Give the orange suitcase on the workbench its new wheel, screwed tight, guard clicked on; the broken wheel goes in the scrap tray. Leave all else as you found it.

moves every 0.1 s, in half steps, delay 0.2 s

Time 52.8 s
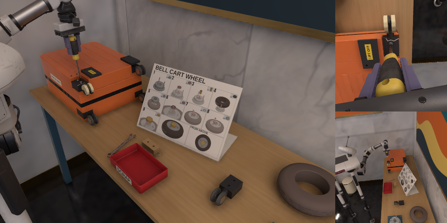C534 R398607518500600500429500430033e336585463

R500516500500526500500e494490492
R497514499500456500500e492484488
R498512501500404500500e492480484
R498510501498376501500e497484488
R498510501498370501500
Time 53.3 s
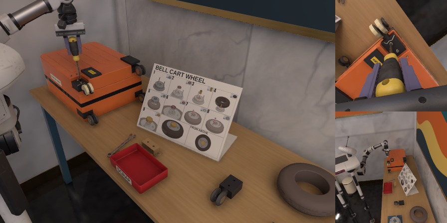C534 R398608517500600500405500469033e335582461

R497510499500370500500
R497510499500370500500
R497510499500368500500e496492491
R499510498498368501500e497496495
R499510498498368501500e496506502
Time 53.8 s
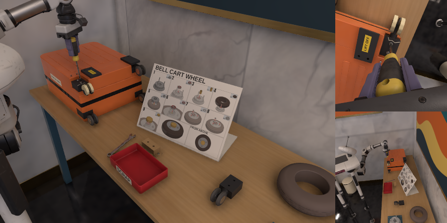C534 R398608517500600500482500402033e335576457

R501510497498370501500e496502502
R502510499498370501500e497508504
R502510499498368501500e500500500
R502510499498368501500e499504503
R504510498498368501500e500500500
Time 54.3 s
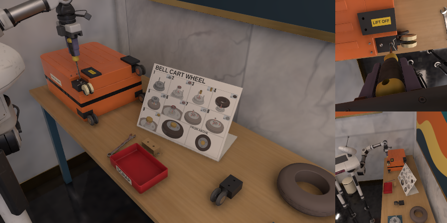C534 R398608516500600500580500440033e334576457

R504510500498370501500e499506503
R503510501498370501500e500508504
R503510501498370501500e500506504
R504510503498368501500e502498499
R504508503498368501500e503500501
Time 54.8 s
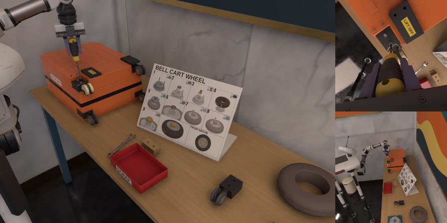C534 R398608516500600501589500545033e335576457

R502508504498368501500e502504504
R502508504500370500500
R502508504500378500500
R501508502500418500500
R501508502500462500500
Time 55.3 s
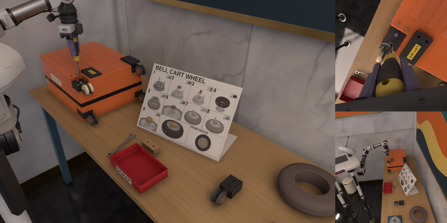C534 R399608517500600500499500600033e336575457

hold
hold
R501500502
R501492502499508498500
R500492500499550498500
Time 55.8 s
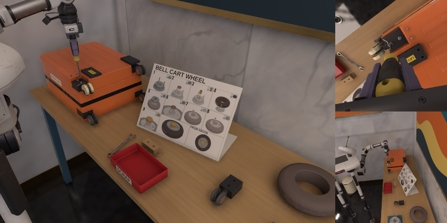C534 R399608517499600501463499593033e336571455

R501494497500594500500
R498498496501622502500
R499500498500628500500
R496500497500628500500e494540520
R496500497500628500500
